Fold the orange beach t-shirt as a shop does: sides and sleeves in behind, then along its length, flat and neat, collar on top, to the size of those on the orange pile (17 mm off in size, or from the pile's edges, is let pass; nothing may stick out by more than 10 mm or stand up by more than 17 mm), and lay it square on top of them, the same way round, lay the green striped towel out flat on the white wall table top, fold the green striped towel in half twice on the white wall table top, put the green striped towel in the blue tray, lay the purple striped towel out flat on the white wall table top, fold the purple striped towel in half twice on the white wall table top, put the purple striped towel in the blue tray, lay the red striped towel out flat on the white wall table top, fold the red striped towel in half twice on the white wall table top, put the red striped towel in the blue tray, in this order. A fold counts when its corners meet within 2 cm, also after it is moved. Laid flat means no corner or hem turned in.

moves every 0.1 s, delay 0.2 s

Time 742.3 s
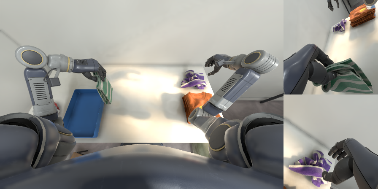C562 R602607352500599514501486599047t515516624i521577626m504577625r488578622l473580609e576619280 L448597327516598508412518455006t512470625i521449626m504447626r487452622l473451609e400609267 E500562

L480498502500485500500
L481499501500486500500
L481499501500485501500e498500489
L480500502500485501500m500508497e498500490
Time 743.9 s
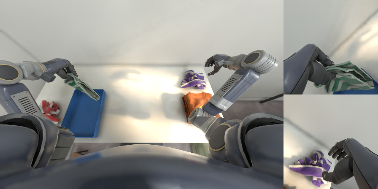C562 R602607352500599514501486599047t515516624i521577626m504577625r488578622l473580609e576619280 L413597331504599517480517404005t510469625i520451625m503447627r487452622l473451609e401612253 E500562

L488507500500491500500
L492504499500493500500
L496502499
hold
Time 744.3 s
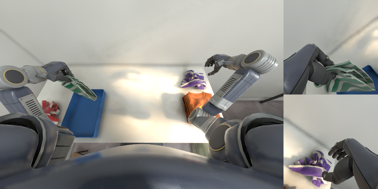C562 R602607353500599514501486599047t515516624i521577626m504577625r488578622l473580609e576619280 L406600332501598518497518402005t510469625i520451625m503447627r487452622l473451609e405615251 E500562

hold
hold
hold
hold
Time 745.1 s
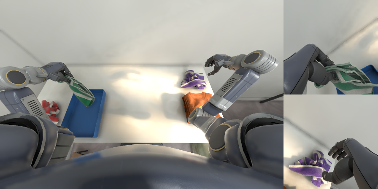C562 R602607353500599514501486599047t515516624i521577626m504577625r488578622l473580609e576619280 L405601332500598517500517402005t510469625i520451625m503447627r487452622l473451609e406616251 E500562

hold
hold
hold
hold
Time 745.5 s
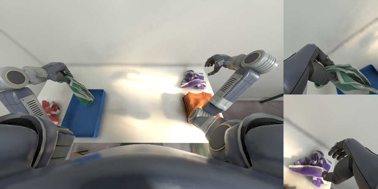C562 R602607353500599514501486599047t515516624i521577626m504577625r488578622l473580609e576619280 L405601332500598517500517402005t510469625i520451625m503447627r487452622l473451609e406616251 E500562

hold
L502492499500501500500
L504484499500502500500
L507477498500504500500
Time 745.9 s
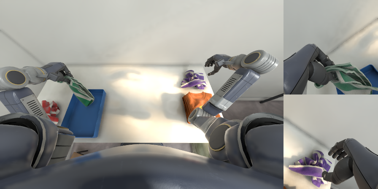C562 R602607353500599514501486599047t515516624i521577626m504577625r488578622l473580609e576619280 L405601332500598517500517402005t510469625i520451625m503447627r487452622l473451609e406616251 E500562

L511475497500506500500e479481510
L515480497500508500500
L519488496500510499500
L526493496500512499500
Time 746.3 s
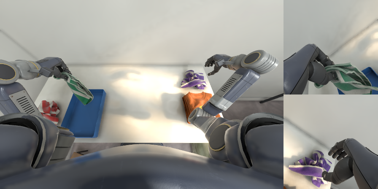C562 R602607352500599514501486599047t515516624i521577626m504577625r488578622l473580609e576619280 L408592332501598517494517402005t510469625i520451625m503447627r487452622l473451609e398610254 E500562

L531496495500514500500
L535497493499514500500
L537498492499514500500e498496508
L536499492499514500500e493492503
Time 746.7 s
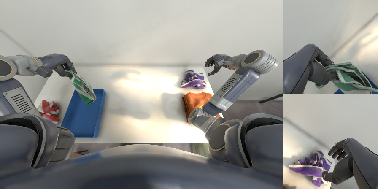C562 R602607352500599514501486599047t515516624i521577626m504577625r488578622l473580609e576619280 L419589330504599517476517404005t510469625i520451625m503447627r487452622l473451609e397607258 E500562

L535499491499513500500e492492503
L533501490500511500500e497496506
L533504489500511500500
L533507489499511500500
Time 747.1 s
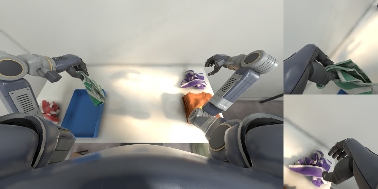C562 R602607352500599514501486599047t515516624i521577626m504577625r488578622l473580609e576619280 L435589327507599514457515411005t511470625i520451625m503447627r487452622l473451609e394605260 E500562

L532510488499510500500
L531513488499509500500
L530515488499509501500
L528516490499508501500
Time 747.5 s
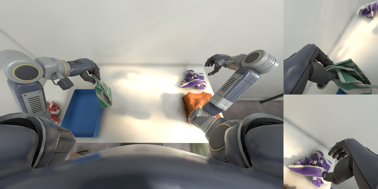C562 R602607352500599514501486599047t515516624i521577626m504577625r488578622l473580609e576619280 L449592322508599512443514419006t512470625i520451625m503447627r487453622l473451609e397606263 E500562

L525517492499506501500
L522520494499504501500
L520523496499503501500e515513491
L519526497499503501500e517515486
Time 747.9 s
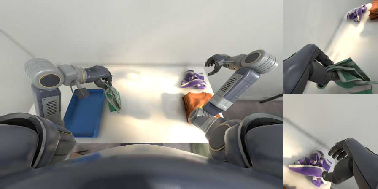C562 R602607352500599514501486599047t515516624i521577626m504577625r488578622l473580609e576619280 L461599318508599509434512426006t512470625i520451625m503448627r487453622l473451609e402611264 E500562

L517529497499503501500e520517483
L516530498498502501500e522517482
L516530499498501502500e521514483
L516529502e518510486
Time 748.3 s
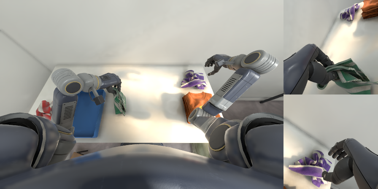C562 R602607352500599514501486599047t515516624i521577626m504577625r488578622l473580609e576619280 L470611317506600507430509429006t512470625i520451625m503448627r487453622l473451609e410618259 E500562

L517527505499500502500e521511491
L517526510e519509498
L517525514499500501500t504479494e511504504
L516524516499500501500
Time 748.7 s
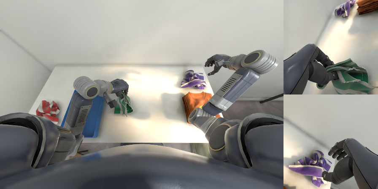C562 R602607353500599514501486599047t515516624i521577626m504577625r488578622l473580609e576619280 L477624318504600504429505429006t512470625i520451625m503448627r487453622l473451609e419623253 E500562

L517524517499500501500
L517523516499500502500
L517522516499500502500
L517522517499499501500
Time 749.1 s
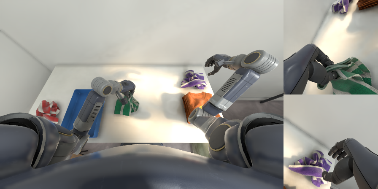C562 R602607353500599514501486599047t515516624i521577626m504577625r488578622l473580609e575619280 L485635325502600502429502430006t512470625i520451625m503448627r487453622l473451609e423624256 E500562

L518521518499500501500
L519520518498500502500
L518520518498500502500
L517518517499500501500
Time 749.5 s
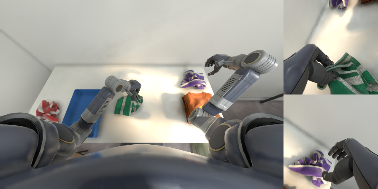C562 R602607352500599514501486599047t515516624i521577626m504577625r488578622l473580609e575619280 L492645333499600499429499430006t512470625i520451625m503448627r487453622l473451609e423623265 E500562

L515515515499500501500
L512511511499500501500
L508508508
L504504504
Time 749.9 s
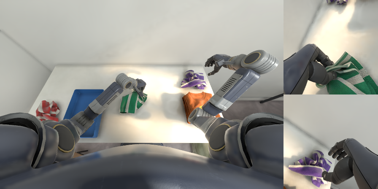C562 R602607352500599514501486599047t515516624i521577626m504577625r488578622l473580609e575619280 L500653341496600496429494430006t512470625i520451625m503448627r487453622l473451609e425620277 E500562

hold
L499499499500500500500
hold
hold
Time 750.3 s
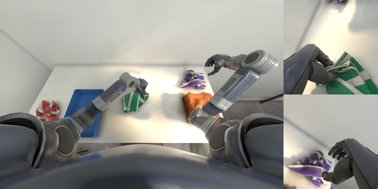C562 R602607352500599514501486599047t515516624i521577626m504577625r488578622l473580609e575619280 L502656343495600495429493430006t512470625i520451625m503448627r487453622l473451609e426619280 E500562

Lr501500500
Lt504486496i501501499m501500498r500493501l498494501
Lt503501498i501486501m500485500r499484501l497485501
Lt503510499i500480501m500480500r499475500l500474500
Lt502513500i500477499m500485499r501482500
Li500484498m500489498r501491499
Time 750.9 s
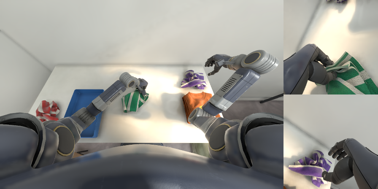C562 R602607352500599514501486599047t515516624i521577626m504577625r488578622l473580609e575619280 L502656343495600495429493430009t513469625i521447626m504443626r487445623l471445610e426619280 E500562

Li500493499m500494499r501495499l501495499
Lt500501500m500497500r500496499
hold
hold
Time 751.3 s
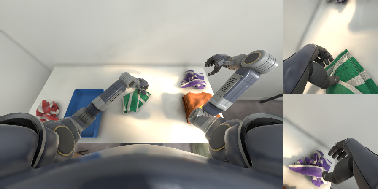C562 R602607352500599514501486599047t515516624i521577626m504577625r488578622l473580609e575619280 L502656343495600495429493430042t515482625i521425625m504425625r488427622l472424610e426619280 E500562

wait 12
L499500499
L498500499
hold
hold
hold
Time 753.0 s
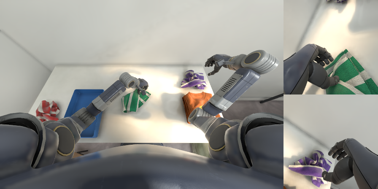C562 R602607352500599514501486599047t515516624i521577626m504577625r488578622l473580609e575619280 L502656343495600495429493430042t515482625i521425625m504425625r488424621l472422609e426619280 E500562

hold
L500496499t500494500i500504500m500505500r500505500l500505500
L500493499
L499490499501500500500i500504500m500505500r500505500l500505500
L499490498501500499500t500497499i500501500m500501500r500505500l500505500
L501493496502500498500t500492498i500504499m500502499r500505500l500505500
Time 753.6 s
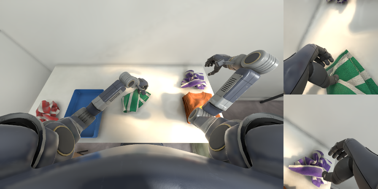C562 R602607352500599514501486599047t515516624i521577626m504577625r488578622l473580609e575619280 L502654343495600495429493430034t515477625i521428625m504428625r488428621l472426609e426618280 E500562

L503496493503500497500t501487497i500506499m500503499
L504499491503500497500t501488497i500506499e499504490
L504501492502500498500t499507502i500499501m500499501r500497500l500496500
L503505495r500496500l500496500
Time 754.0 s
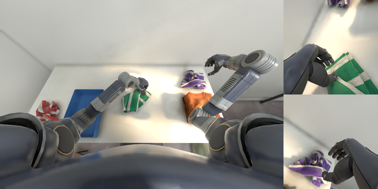C562 R602607352500599514501486599047t515516624i521577626m504577625r488578622l473580609e575619280 L503651342498600498429497430022t516469623i521432624m504432625r488434621l472432609e426619278 E500562

L502509497t499510502
L500509498
L499507499i500499500
L499504499
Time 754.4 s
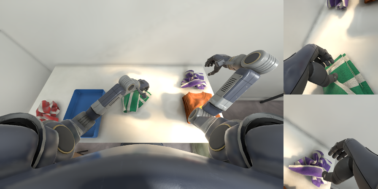C562 R602607352500599514501486599047t515516624i521577626m504577625r488578622l473580609e575619280 L505654340500600500429500430028t515474624i521432625m504431625r488430621l472428609e426621275 E500562

hold
hold
hold
hold
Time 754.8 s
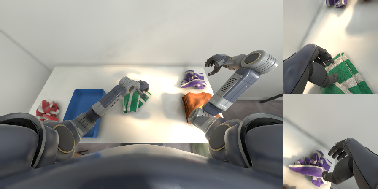C562 R602607352500599514501486599047t515516624i521577626m504577625r488578622l473580609e575619280 L505656340500600500429499430029t515475624i521431625m504431626r488430621l472428609e427621274 E500562

L501500499
L503501500
L504503500500501500500
L504504500
L502505500500501500500
L500505499
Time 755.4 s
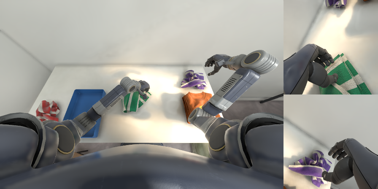C562 R602607352500599514501486599047t515516624i521577626m504577625r488578622l473580609e575619280 L506657340500600500429499430029t515475624i521431625m504431626r488430621l472428609e427621275 E500562

L499505499
L499504499
L500502499
hold
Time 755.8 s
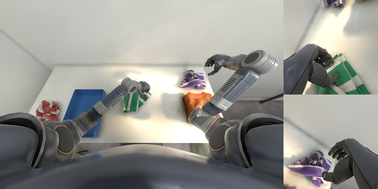C562 R602607352500599514501486599047t515516624i521577626m504577625r488578622l473580609e575619280 L506659340499600499428499431029t515475624i521431625m504431626r488430621l472428609e428621275 E500562

hold
L498500498t500497500i500504500m500505500r500504500l500504500
L498500497t500496500i500505500l500505500
L498500497t500496500i500505500m500506500r500505500l500505500
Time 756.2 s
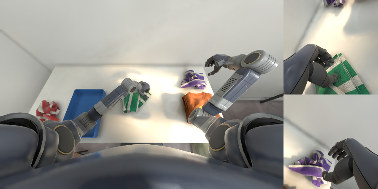C562 R602607352500599514501486599047t515516624i521577626m504577625r488578622l473580609e575619280 L507659340499600499428499431029t515475624i521431625m504431626r488430621l472428609e428621275 E500562

L497500497t500496500i500505500m500506500r500505500l500505500
L497501497t501496500i500505500m500506500l500506500
L497501497t500496500i500505500m500506499r500505500l500506500
L498500497t500496500i500506500m500506499r500505500l501506500
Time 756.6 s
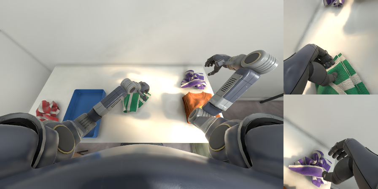C562 R602607352500599514501486599047t515516624i521577626m504577625r488578622l473580609e575619280 L506659339500600499428499431018t515471624i521437626m504438626r488437621l472435609e428622273 E500562

L497500497t500496500i500507499m500506499r500505500l501506500
L497501497t500495500i500507499m500506500r500505500l500506500
L497501497t500495500i500507500m500506500r500505500l500505500
L497501497t500494500i500506500m501507499r500505500l500506500
